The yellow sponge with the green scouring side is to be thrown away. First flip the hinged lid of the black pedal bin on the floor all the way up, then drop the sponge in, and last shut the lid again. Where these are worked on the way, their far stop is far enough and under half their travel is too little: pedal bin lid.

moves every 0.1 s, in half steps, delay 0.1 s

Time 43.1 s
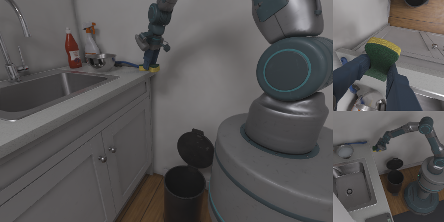C525 R475547474472591532449514415040e537432385

R568560432501502493500
R563566435502502495500
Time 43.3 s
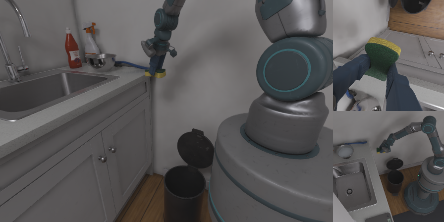C525 R483553466474591533449516415040e540430382

R556574438502500495500
R549578437500500496500
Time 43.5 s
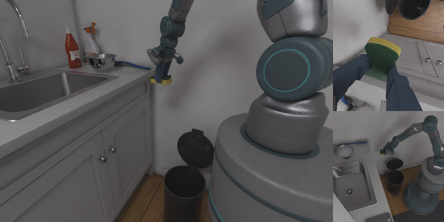C525 R490560460476591534449518416040e541429381

R541584440
R544590446
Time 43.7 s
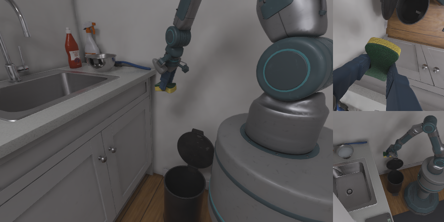C525 R496568453477591534449518416040e540430383

R546592456500502496500
R538594457
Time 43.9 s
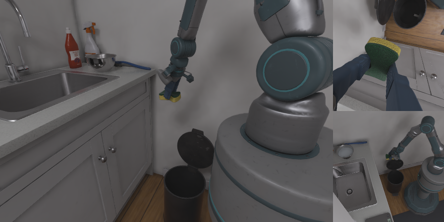C525 R501578448477591534449519416040e538433387

R531600458
R530602460
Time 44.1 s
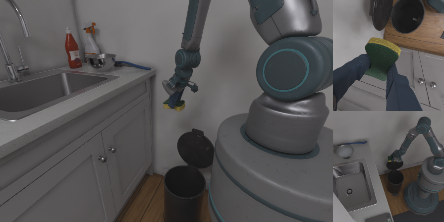C525 R506588444479592534449520416040e535438393

R528602465
R527602468
